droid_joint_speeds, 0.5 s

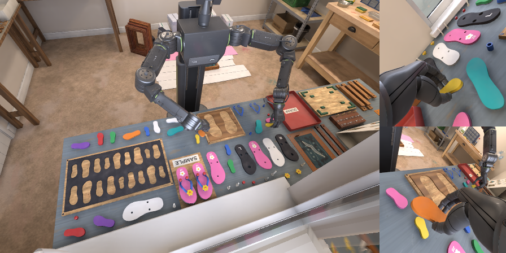R joints 87 38 -104 79 129 -67 -81, 505 -131 842, -6 -2 -100, -34 94 0, 27, tips 13 18 105, 20 58 105, 5 58 105, -8 35 52, -18 33 47. L joints 92 66 -122 98 57 -27 44, 541 343 786, 0 0 -100, -98 18 0, 16, tips 13 -25 104, 20 -54 106, 5 -52 106, -8 -34 52, -18 -33 47. Torso joints 664. Base. Camera 1034 -396 1678, -55 21 -81, 28 96 5

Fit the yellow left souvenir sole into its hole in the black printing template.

[0.00, 0.00, 0.00, -0.01, 0.00, 0.00, 0.00, 0.85, 0.000, 0.000, 0.000, 0.000, 0.000, 0.000, 0.000, 0.000, 0.000, 0.000, 0.000, 0.000, 0.000, 0.000, 0.000, 0.12, -0.35, 0.11, -0.02, 0.91, -0.08, -1.07, 0.99, 0.000, 0.000, 0.000, 0.000, 0.000, 0.000, 0.000, 0.000, 0.000, 0.000, 0.000, 0.000, 0.000, 0.000, 0.000, 0.000, 0.000, 0.000, 0.000]
